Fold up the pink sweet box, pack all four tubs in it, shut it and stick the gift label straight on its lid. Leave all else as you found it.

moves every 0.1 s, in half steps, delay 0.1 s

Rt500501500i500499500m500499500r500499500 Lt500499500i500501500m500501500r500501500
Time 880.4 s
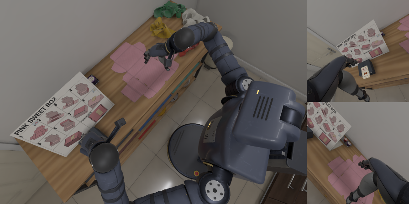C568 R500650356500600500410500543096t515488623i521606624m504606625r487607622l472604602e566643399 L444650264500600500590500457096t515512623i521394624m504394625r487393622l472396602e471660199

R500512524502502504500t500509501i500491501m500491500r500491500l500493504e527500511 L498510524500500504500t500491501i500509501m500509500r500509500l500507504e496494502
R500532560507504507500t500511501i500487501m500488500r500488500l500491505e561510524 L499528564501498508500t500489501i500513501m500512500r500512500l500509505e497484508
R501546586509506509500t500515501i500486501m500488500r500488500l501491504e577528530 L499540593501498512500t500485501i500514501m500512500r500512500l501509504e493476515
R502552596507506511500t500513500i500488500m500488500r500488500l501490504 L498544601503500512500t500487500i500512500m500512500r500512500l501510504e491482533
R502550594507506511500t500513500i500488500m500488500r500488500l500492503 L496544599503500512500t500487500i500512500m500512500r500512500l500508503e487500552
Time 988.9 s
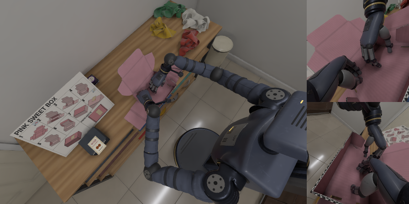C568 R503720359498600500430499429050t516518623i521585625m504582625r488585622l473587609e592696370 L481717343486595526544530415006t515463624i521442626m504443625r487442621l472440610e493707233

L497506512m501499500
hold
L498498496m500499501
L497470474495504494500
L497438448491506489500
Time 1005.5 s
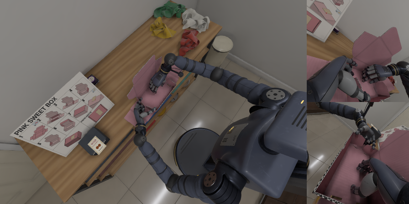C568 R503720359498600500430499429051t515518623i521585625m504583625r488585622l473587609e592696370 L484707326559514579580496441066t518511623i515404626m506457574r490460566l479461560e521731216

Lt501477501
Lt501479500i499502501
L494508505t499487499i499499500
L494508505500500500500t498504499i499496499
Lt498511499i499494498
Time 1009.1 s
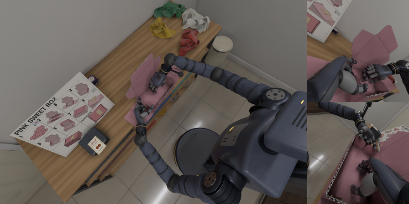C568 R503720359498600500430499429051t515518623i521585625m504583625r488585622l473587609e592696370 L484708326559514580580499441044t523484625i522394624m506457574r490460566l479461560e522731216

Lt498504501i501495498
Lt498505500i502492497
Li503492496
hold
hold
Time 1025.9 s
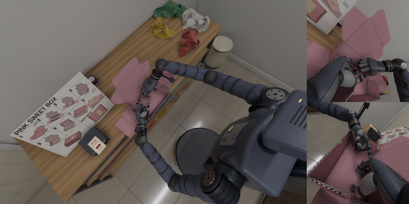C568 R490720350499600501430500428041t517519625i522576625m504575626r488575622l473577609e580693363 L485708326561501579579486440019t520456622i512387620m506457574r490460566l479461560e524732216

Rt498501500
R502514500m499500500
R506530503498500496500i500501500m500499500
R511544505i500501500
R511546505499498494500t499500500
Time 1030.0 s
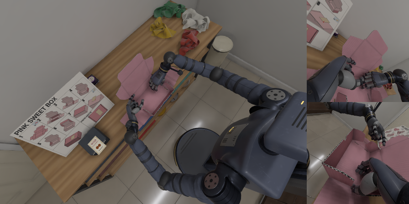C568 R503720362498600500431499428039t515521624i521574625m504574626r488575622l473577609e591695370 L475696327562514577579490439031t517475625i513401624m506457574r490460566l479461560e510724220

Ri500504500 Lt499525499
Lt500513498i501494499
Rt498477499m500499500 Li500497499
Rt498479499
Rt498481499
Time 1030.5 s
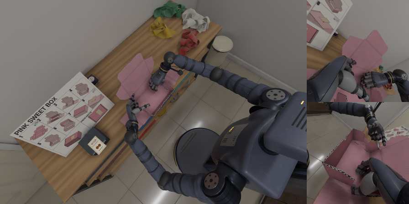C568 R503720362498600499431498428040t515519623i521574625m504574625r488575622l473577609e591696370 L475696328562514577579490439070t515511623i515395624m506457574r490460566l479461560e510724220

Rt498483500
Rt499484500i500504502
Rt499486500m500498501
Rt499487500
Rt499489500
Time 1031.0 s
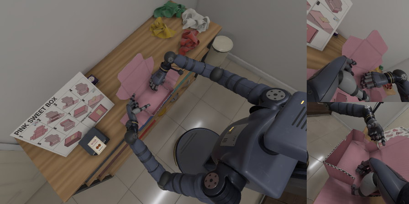C568 R503720362497600498431497428041t515519622i521575625m504575625r488575622l473577609e592696370 L475696328562514577579490439070t515512623i515397625m506457574r490460566l479461560e510724220

hold
Rt500491501
Rm500496500
Rt500492501i500502501
Rt500493501m500495500
Rt500494502i500501501
Rt500495502
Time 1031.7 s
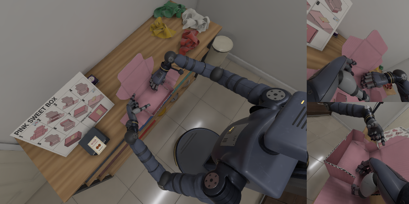C568 R503720362497600498431496428041t516520621i521576626m504575626r488575622l473577609e592696370 L475696328562514577579490439070t515512623i515397625m506457574r490460566l479461560e510724220

hold
Ri500499500
Ri500498500
Rt499493502i500497499
Ri500496500m501500500
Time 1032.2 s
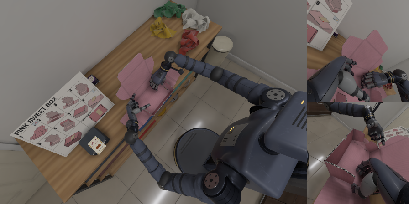C568 R503720363497600498431497428038t516522622i521578626m504572625r488575622l473577609e592696370 L475696328562514577579490439070t515512623i515397625m506457574r490460566l479461560e510724220

Rt499493503m501501500
Ri500495500
Rt499492503i500494500m500502500
hold
Ri499492499
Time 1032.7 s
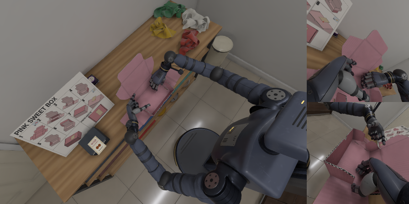C568 R503720363498600499431498428039t516522623i521578626m505573625r488575622l473577609e591695370 L475696328562514577579490439070t515512623i515397625m506457574r490460566l479461560e510724220

Rt498491501
Ri499491499
Ri500491499
Rm499501500
Ri500491499
Ri500490499
Rt499491502
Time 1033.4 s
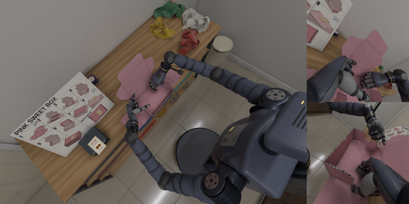C568 R503720362499600500431499428040t515521624i521577625m504574625r488575622l473577609e591695370 L475696328562514577579490439070t515512623i515397625m506457574r490460566l479461560e510724220

Ri500489499m500501500
hold
hold
R505536510i500497500 L497508494
R501528506t498488502i500501501m501499501 L500512482
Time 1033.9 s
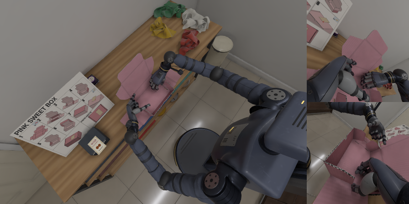C568 R503720363500600501431501428034t516523624i521567624m504576625r488575622l473577609e591695370 L475696328562514577579490439070t515512623i515397625m506457574r490460566l479461560e510724220

R494522497500502496500i500503501m501498501 L502514476500500504500
R484518486499502494500t498488501i500505501 L506514477505500506500
R477522474t498489500i500507501 L512518483507500509500
R475528468t498494499i500509501 L517524486509500513500
R481540476t498501500i501512502m499506502 L515526488512500515500
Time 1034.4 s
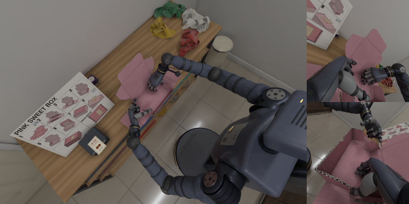C568 R500721359503600501430503429044t515508625i521564624m505569624r488575622l473577609e588694368 L478699322561515578579496439070t515512623i515397625m506457574r490460566l479461560e514726214

R491552487t499507500i501515503m499508503 L509526491509500511500
R497566494t500513500i501518503m499510503 L502520496
R498578496t500517499i501521503m499511503
R498580496t501520499i501524503m499513504
R490508505500500498500t501524499i501526504m499515505 B500500500
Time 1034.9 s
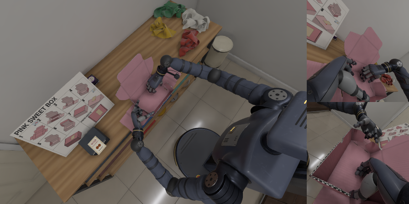C568 R498721357501600503430503429047t513502624i521562622m504567622r488575622l473577609e586694367 L481702319560515579579505439070t515512623i515397625m506457574r490460566l479461560e520729212

R488508505t502527498i501529504m499516505
Rt501511499i501524502m500513504
Rt501498501i500511500
Rt500493502i500506500m500507502
Rt500494501i500496500m500506502
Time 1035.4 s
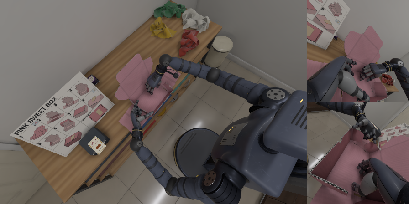C568 R497720358500600502429502429045t515524624i522590626m503578626r488575622l473577609e585694367 L480703320560515579579505439070t515512623i515397625m506457574r490460566l479461560e519729212

Ri500487500m501505502
Ri499485500
Ri499483499m501505502
R504516502i499485498
Ri500487498m501504501
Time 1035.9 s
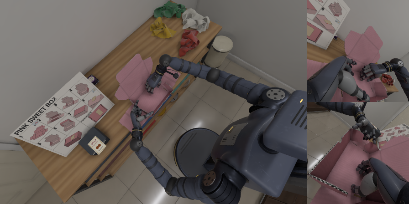C568 R497720358500600502429501429043t515520624i521577626m504577626r488575622l473577609e585694367 L480703320560515579579505439070t515512623i515397625m506457574r490460566l479461560e519729212

Ri500496499
Ri500503501m501502501
Ri500505501m500501501
Rm500500502
Ri500504501m500499502
hold
Ri500503500m501498501
Ri500503500m501498501
Rm501497501
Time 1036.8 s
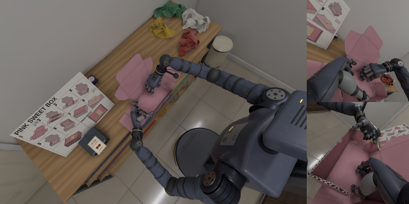C568 R497720358500600502429501429041t515520624i521573625m504577626r488575622l473577609e586694367 L480703320560515579579505439070t515512623i515397625m506457574r490460566l479461560e520729212

hold
Rm501497501
Rm501496501
hold
Ri501501501
Rm501496500
Rm501496500
Rm500495500
Rm500497500
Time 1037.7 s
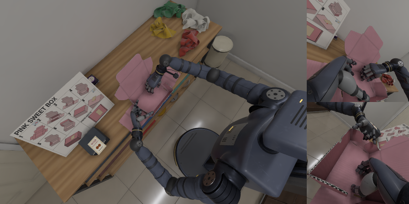C568 R497720358500600502429501429040t515520624i521576626m505573626r488575622l473577609e586694367 L480703320560515579579505439070t515512623i515397625m506457574r490460566l479461560e520729212

Ri501499500
hold
Ri501498500m500501500
R504516502
Rm499502500
Ri501497500
hold
Rm500502500
Ri501496500
hold
Rm500502500
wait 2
Ri500495500m500500499
Rm500499500
hold
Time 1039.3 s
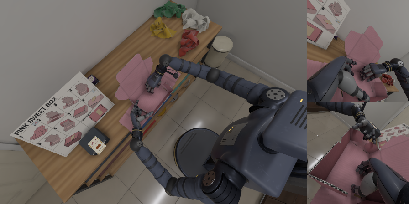C568 R496720357500600501429501429041t515520624i521575626m504575625r488575622l473577609e585694367 L480703320560515579579505439070t515512623i515397625m506457574r490460566l479461560e520729212

hold
L492500497502500500500
Ri501495499 L483502494502498502500
L484508498505498506500
L490512503505500508500
L493510507505500506500
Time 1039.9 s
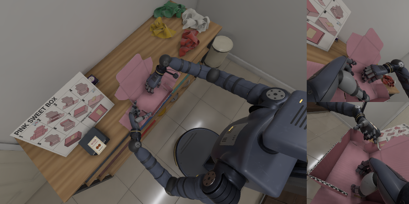C568 R496720357500600501429501429040t515520624i521574625m504574625r488575622l473577609e585694367 L477704319559514580579508440070t515512623i515397625m506457574r490460566l479461560e520729212

Ri501495500 L489506509504500504500
L487506511502500504500t497500500
L487506511t496500500
L489506511t494500500
L489508511
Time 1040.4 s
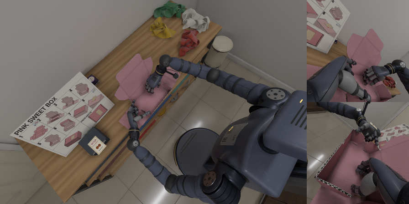C568 R496720357500600501429501429040t515520624i521574625m504574625r488575622l473577609e585694367 L474705321559514580579512440071t519512623i515397625m506457574r490460566l479461560e519730215

L489508511t493500499
Ri501496500 L491508511500500500500t492501499
L495508507t491501499
Lt491501499
Lt490502498
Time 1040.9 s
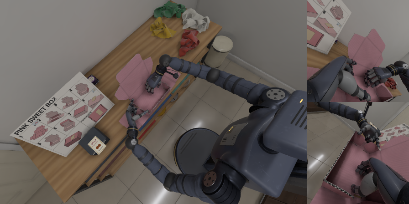C568 R496720357500600501429501429040t515520624i521574625m504574625r488575622l473577609e585694367 L472705322559513580579511440069t518511623i515397625m506457574r490460566l479461560e518729217

Lt490502498
Lt490503498
Lt490503498
Ri500496500
Lt489503497
hold
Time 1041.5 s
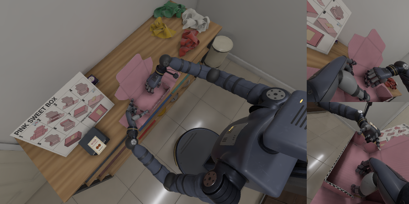C568 R497720357500600501429501429040t515520624i521574625m504574625r488575622l473577609e585694367 L472705322559513580579511440069t517511623i515396624m506457574r490460566l479461560e518729217

L500508504t491503497
Lt495502498
Lt491500498
Rm501500500 Lt491499499
Lt493499499
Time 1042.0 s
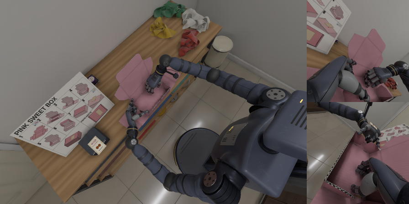C568 R497720357500600501429501429040t515520624i521574625m504574625r488575622l473577609e585694367 L472705323559514580579511440070t516512622i515396624m506457574r490460566l479461560e518729217

L500508502498502498500t494500499
Ri501496501 L498510502496502496500t498501499
Rm499500500 L496510504496500496500t497501499
L496508504498500496500
L496508504498500496500
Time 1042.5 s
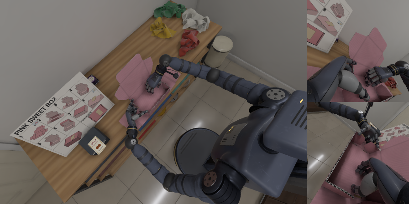C568 R497720357500600501429501429039t515520624i521574626m505574625r488575622l473577609e585694367 L472706323559514579579508439069t517510622i515396624m506457574r490460566l479461560e517728217

L498508502496500496500t498500500
Ri501497499 L498508502495500494500t498500500i499497499
L498510502495500494500t501500500
Lt497499500i497497499
hold
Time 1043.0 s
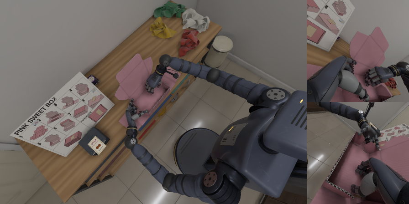C568 R497720357500600501429501429040t515520624i521574626m504574625r488575622l473577609e585694367 L472707323560514579579503439070t516511622i518395624m506457574r490460566l479461560e516728217

hold
Lt497498500i496499499
Ri500497500 Lt497498500i496498498
Lt499497502i497504501
L502510502i498505501
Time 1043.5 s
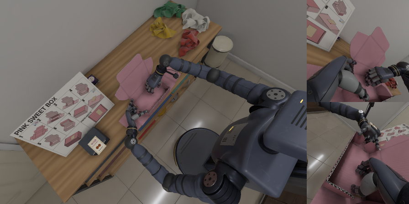C568 R497720357500600501429501429040t515520624i521574625m504574625r488575622l473577609e585694367 L472707323560514579579503439068t515509622i517396624m506457574r490460566l479461560e516728217

L502512502t500499502
L504512502t499498501
Ri501497500 L504512502t498488502i499508501m500500499r500500499l500500499
L504510502t497472503i499522502m500500497r500500497l500500497
L504510500t497464501i500531500l501500497
